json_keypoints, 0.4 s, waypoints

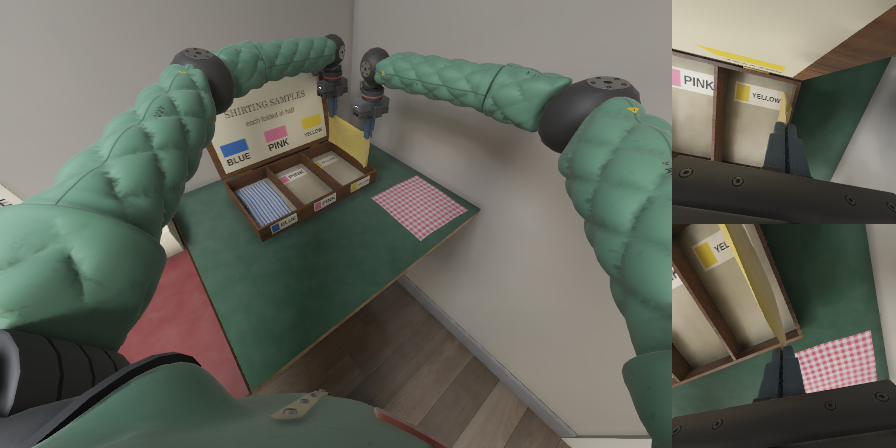R 946 94 1018, 0 0 -100, 66 -75 0, 2. L 1080 254 1019, 0 0 -100, 78 -63 0, 2. Base. Head 13 48. Camera 147 20 1437, 65 15 -75, 23 -97 0
{"right": {"points": [946.4, 93.0, 1138.0, 939.0, 101.7, 1018.1, 953.3, 85.3, 1018.0]}, "left": {"points": [1079.9, 254.0, 1139.1, 1088.0, 247.4, 1019.1, 1071.1, 261.1, 1019.2]}, "base": [0.0, 0.0, 0.000], "head": [0.232, 0.831]}

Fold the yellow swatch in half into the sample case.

{"right": {"points": [946.3, 93.4, 1137.7, 939.5, 101.5, 1017.7, 952.8, 86.0, 1017.7]}, "left": {"points": [1080.3, 254.3, 1138.8, 1088.0, 248.3, 1018.8, 1072.0, 261.1, 1018.9]}, "base": [0.0, 0.0, -0.001]}
